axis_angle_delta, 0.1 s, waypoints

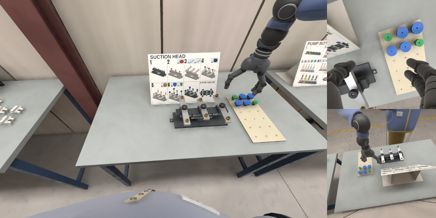R 706 -330 155, -1 -1 -100, -14 -99 1, 117, tips 0 -72 177, 15 68 178, -15 67 178. Base. Camera 133 6 576, 65 11 -76, 16 -99 -1

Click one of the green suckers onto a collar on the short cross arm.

position: 1.5 -5.9 -1.5; rotation: -0.09 -0.13 -0.99 4.0; gripper: 8.8; thumb: 0.0 1.3 0.0; index: 0.0 -2.0 0.0; middle: 0.0 -2.0 0.0
base: 0.0 0.0 0.0
